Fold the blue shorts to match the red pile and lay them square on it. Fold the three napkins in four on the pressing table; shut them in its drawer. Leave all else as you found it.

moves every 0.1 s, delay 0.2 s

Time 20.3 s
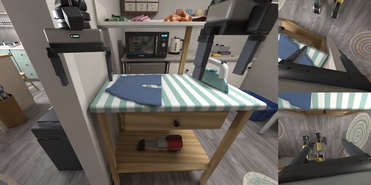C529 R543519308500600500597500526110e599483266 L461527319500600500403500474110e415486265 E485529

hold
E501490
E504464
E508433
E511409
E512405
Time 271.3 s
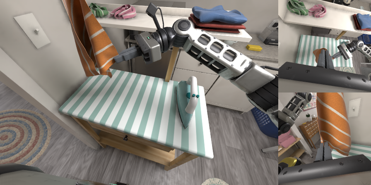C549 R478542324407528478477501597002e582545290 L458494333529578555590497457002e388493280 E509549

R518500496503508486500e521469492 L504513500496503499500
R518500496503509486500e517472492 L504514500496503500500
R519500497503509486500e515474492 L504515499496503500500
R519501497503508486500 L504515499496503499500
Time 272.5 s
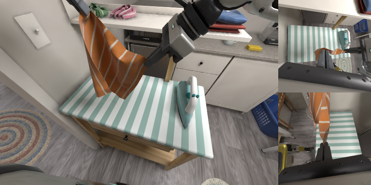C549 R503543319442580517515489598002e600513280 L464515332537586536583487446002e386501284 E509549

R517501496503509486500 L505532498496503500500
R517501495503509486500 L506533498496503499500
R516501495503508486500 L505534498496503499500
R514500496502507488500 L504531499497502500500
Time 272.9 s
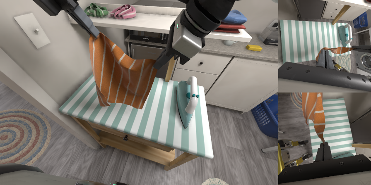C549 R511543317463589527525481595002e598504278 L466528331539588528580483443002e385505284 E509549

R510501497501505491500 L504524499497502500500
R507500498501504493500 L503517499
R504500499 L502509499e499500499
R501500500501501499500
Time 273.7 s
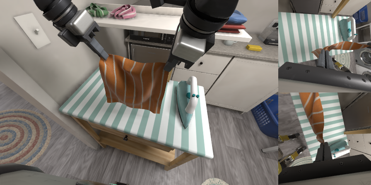C549 R518544315486593535532471590002e595496277 L469544331540589522578479441002e384510286 E509549

hold
hold
hold
hold
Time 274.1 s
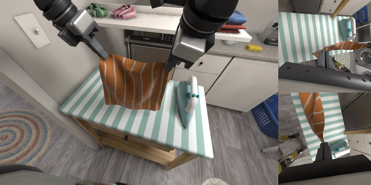C549 R518544315486593535532471590002e595496277 L468544331540589522578479441002e384510286 E509549

hold
hold
hold
hold
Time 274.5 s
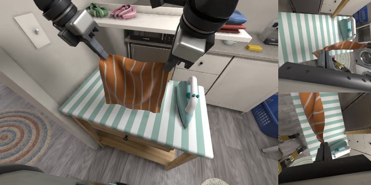C549 R518544315486593535532471590002e595496277 L468544331540589522578479441002e384510286 E509549

hold
hold
hold
hold
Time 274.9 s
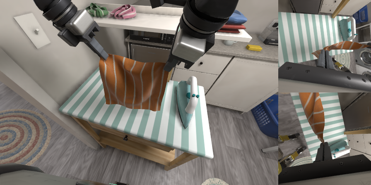C549 R518544315486593535532471590002e595496277 L468544331540589522578479441002e384510286 E509549

hold
R498501495 L496501496499500500500
R496502488499500500500 L492502491497500500500
R494504482498500501500 L487504485496500500500
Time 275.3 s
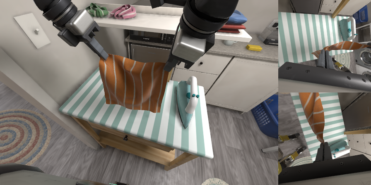C549 R518544315486593535532471590002e595496277 L468544331540589522578479441002e384510286 E509549

R493506479498500501500 L484507481496499500500
R493510477498500501500e498497500 L484510480495499500500
R493513478497499501500e498498501 L486513480494499501500
R494516480497499501500 L489516481494499501500
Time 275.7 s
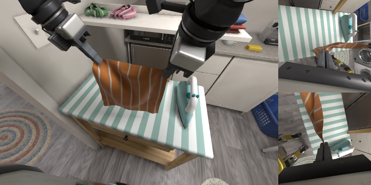C549 R515546308485593533532473591002e594496277 L463546325540590518578476443002e380513281 E509549

R494519482497500501500 L493519483495500501500
R495522485496500501500 L495522486496501501500
R497525489496499501500 L496525490496501501500
R500524500 L500524500
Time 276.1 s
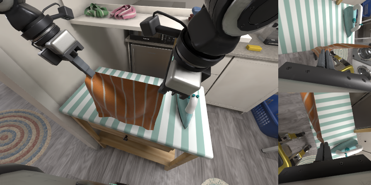C549 R512553299484594529532477592002e593497279 L458553316539591511579473445002e376517275 E509549

R503522510 L503522510
R506520518 L505520518
R508519523 L507519522
R508518523 L508519523e510498517
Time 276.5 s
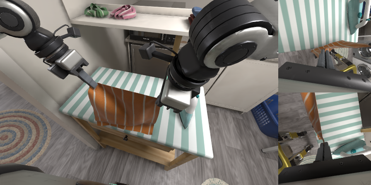C549 R512563299483595525531481593002e593502282 L458563316538592507579471446002e376520275 E509549

R507518521501501500500e503510501 L507518522501499500500e509498514
R507518521e502508501 L506517521502499500500e508500513
R507517522502500499500 L506517521502500499500
R507517522502500499500 L506517522502500499500
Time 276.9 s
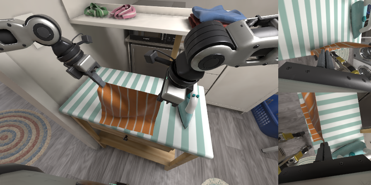C549 R515571308483595526532481593002e595508282 L461571325538592507579471446002e380519282 E509549

R507517521502500500500 L506517522502499500500
R507516521502500500500 L507516522502499500500
R507515522502501499500 L507515522
R507516522 L506516522502500499500
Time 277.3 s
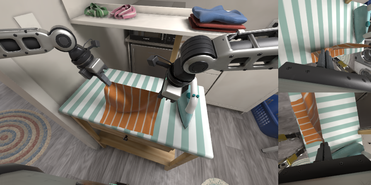C549 R518579318483595528532478592002e596513283 L464579335539592510579472446002e384521289 E509549

R507516522501500500500 L507516522
R507516522502500500500 L507515522
R507515522 L507515522501499500500e515503514
R507515522 L507515523e516503514
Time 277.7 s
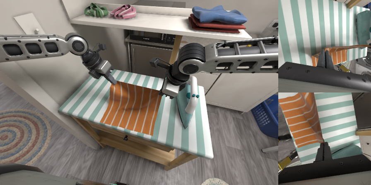C549 R521586328484594530532476592002e595518285 L467586345540591512579473445002e390523295 E509549

R507515523501500500500e495505504 L506514523502500500500
R507513522e495506504 L506514521
R506512519501501499500e495508504 L506513519
R505510514e496508503 L505510515
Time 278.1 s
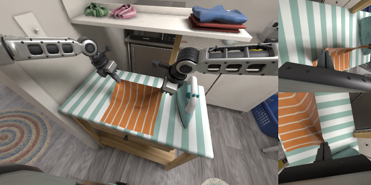C549 R524593338484594531532475591002e593521286 L470593355540591513579473445002e397525301 E509549

R504506510501500500500e497504502 L503506510501499499500
R502503505 L501503505
hold
hold
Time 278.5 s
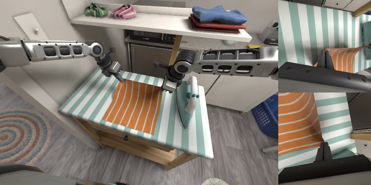C549 R527597344485594532532474591002e592524287 L473597362540591514579473445002e402528305 E509549

hold
R499498496 L499498496500500501500
R497496491501500499500 L498496492501500501500
R495494485 L496494487502500501500
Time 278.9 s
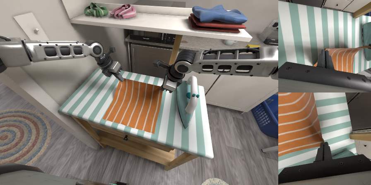C549 R527597345485593532532474591002e592524288 L473597362540590514579474445002e402528305 E509549

R494493480502501499500 L494493482502500501500
R493494477502501499500 L493494478502500501500
R493497475502500499500 L493497476502501501500
R492498474503500499500 L492498475502501501500
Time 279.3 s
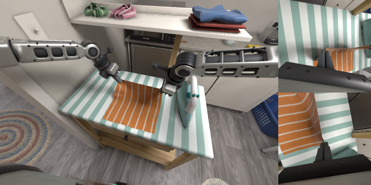C549 R525595337486593535532471590002e593522287 L471595355538591517580477445002e397526302 E509549

R492499474503501499500 L492499474502501501500e484494485
R492501474503501499500 L492500474502502501500
R492503475503500499500e495499503 L492503475502503501500
R492507475503500499500 L492508475502503501500
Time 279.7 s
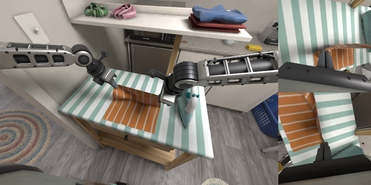C549 R521594326488591539533467588002e594522286 L467594344537591520579480443002e390524295 E509549

R492511476503500498500 L493512476502503502500
R493515477503500498500 L493514478502503502500
R494516479503501499500 L493516479502503501500
R494518481503501499500 L494517480502504501500
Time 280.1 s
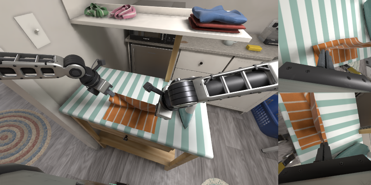C549 R518598315490590543532462587002e591524288 L464598333536591522577484438002e384525289 E509549

R494519482503500499500 L495519481502504501500
R495520483504500499500 L495521483502504501500
R495522484504501498500 L495521484502504501500
R496521486503501498500 L495521486502504501500
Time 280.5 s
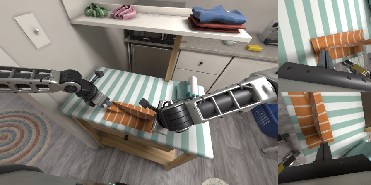C549 R515606307492588548532457584002e587531290 L461606325536590523574487434002e381528285 E509549

R497519489503500499500e488517502 L496520489502504501500
R498516492e490512501 L498516492501503501500
R498511495502500500500 L499511495501502501500
R499506497 L499505497
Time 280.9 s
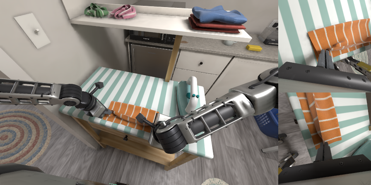C549 R513615301494585552532452582002e581541292 L459615319536590523570490429002e380532283 E509549

R500502499 L500501499500501500500
L500500500
hold
hold
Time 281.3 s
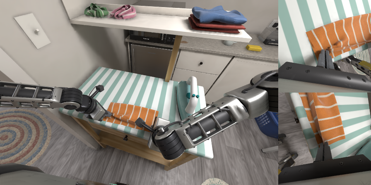C549 R513617300494584553532451581002e579543292 L459617318536590523569491428002e380533283 E509549

R500501500500500499500 L499503500500500499510
R500501499499501499521 L499505499500499499531
R501497500 L499501498
R501492500500500500509 L498493497
R501489493 L495487495
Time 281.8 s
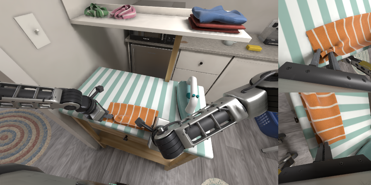C549 R513618300495585553532452581017e579543292 L459619318537590523569490428033e380534283 E509549

R500489488 L493485493
R499493491 L496490495
R499497497500500500503 L499495499
R500495498 L498492500499499500500
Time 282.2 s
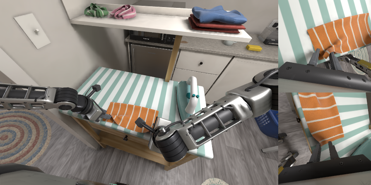C549 R513614297495585553532452582026e580542292 L457614316537590523569490428033e377532278 E509549

R500490497499500501500 L498485499499498500500
R501487497498499502500 L500482500498497500500
R503486498497499503503 L502483501497495501500
R505485499496499503500 L505484504497494501500
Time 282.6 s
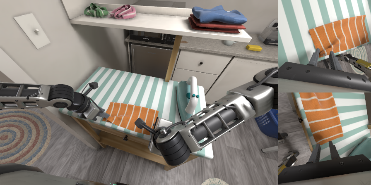C549 R513611296494585552532452582029e580541292 L456609315536590523570490430033e376530276 E509549

R507485500496499503500e518482494 L507484506496494501500
R508485500497499503500 L509484507496494501500
R508487501497499503500 L510486507497495501500
R507489501497499502500 L509489507498496500500
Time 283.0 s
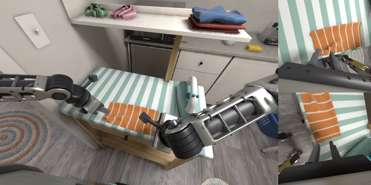C549 R515604295489587547533458585032e587535290 L458602317533592521576487436033e377528278 E509549

R505492501 L507492506499497500500
R502496500499500501500 L504496503
hold
R500500500500500500500
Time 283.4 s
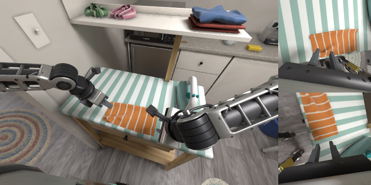C549 R518599295486589544533462587032e593529287 L462597319531593520580486442033e380527283 E509549

hold
B500500501
B500500511
B500500528
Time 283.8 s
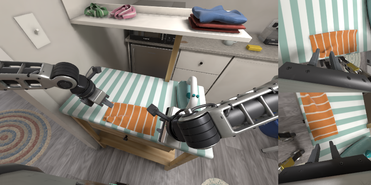C549 R518599295486589544533463587032e594529286 L462596320531593521580486442033e380527283 E509549

R499500500 B500500542
B500500545
L499500499 B500500537
B500500520
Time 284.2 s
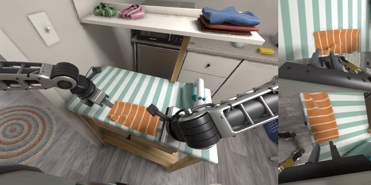C549 R518599295486589544533463587032e593529286 L462596320531593521580486442033e380527283 E509549

L501500500
hold
hold
R500500500
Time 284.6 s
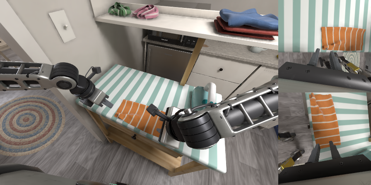C549 R518599295486589544533463587032e594529286 L462596319531593521580486442033e380527283 E509549

hold
hold
R501501500499503501500 L506500501499500501500
R502501500498506501500 L513500502498500501500
R504502500498509502500 L520501504497499502500
